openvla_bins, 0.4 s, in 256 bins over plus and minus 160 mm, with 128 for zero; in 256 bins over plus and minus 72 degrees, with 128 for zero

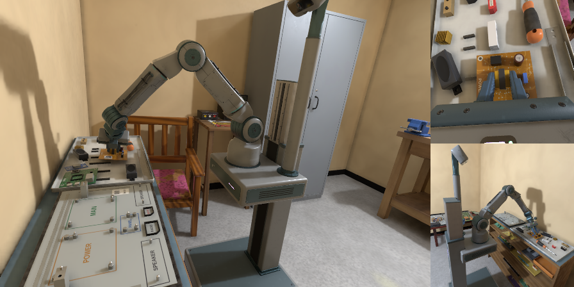R -446 25 1027, -36 54 76, 92 8 38, 25. Base. Camera 417, 9 -95 -30

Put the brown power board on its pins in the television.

141 94 80 131 104 120 32 128 128 128
